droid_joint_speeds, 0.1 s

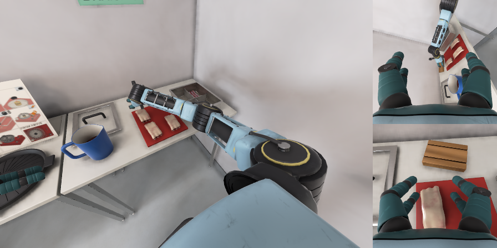R joints 65 24 -57 62 24 -63 140, 749 -237 94, 72 -18 -67, -24 -97 0, 65, tips 19 -41 131, 19 41 131, -19 41 131, -19 -41 131. L joints 29 41 2 127 106 -73 -5, 417 108 341, 23 -95 -22, -34 13 -93, 112, tips 19 66 131, 19 -66 131, -19 -66 131, -19 66 131. Torso joints 683. Base. Camera 115 -52 534, 52 -45 -72, -65 -76 0

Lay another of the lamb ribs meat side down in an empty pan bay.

[0.01, -0.07, -0.01, -0.16, 0.01, 0.12, -0.07, 0.41, 0.000, 0.000, 0.000, 0.000, 0.000, 0.000, 0.000, 0.000, 0.000, 0.000, 0.000, 0.000, 0.00, 0.00, 0.00, 0.00, 0.00, 0.00, 0.00, 0.00, 0.000, 0.000, 0.000, 0.000, 0.000, 0.000, 0.000, 0.000, 0.000, 0.000, 0.000, 0.000, 0.000, 0.000, 0.000, 0.00]
